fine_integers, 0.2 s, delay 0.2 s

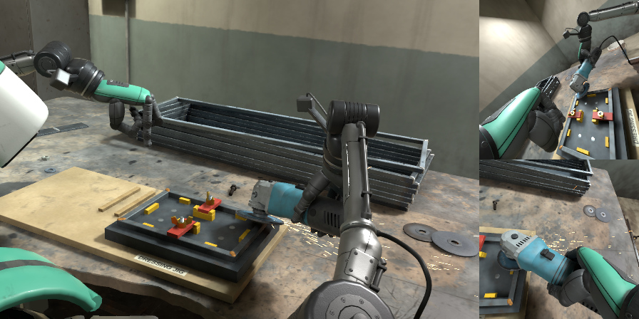R 659 -207 129, -31 37 -87, 90 -18 -40, 30, tips 22 27 123, 18 78 125, 3 66 124, -12 64 121, -27 68 109. L 583 112 215, 24 -24 -94, -69 64 -34, 0, tips 21 -44 80, 18 -45 124, 6 -44 74, -10 -40 66, -23 -38 60. Base. Camera 6 -509 500, 77 53 -35, 59 -80 7
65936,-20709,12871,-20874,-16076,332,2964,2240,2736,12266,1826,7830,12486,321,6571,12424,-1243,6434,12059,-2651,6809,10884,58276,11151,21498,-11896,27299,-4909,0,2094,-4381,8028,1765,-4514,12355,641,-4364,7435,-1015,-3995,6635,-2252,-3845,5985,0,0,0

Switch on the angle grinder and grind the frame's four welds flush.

65788,-20705,13211,-20890,-16089,328,1462,2171,6328,10571,1984,4894,11784,476,5648,12043,-1243,6262,12058,-2627,6643,10832,58145,11182,21604,-11884,27282,-4925,0,2099,-4428,7991,1692,-4681,12388,643,-4370,7433,-1025,-3954,6684,-2251,-3846,5977,3,5,3
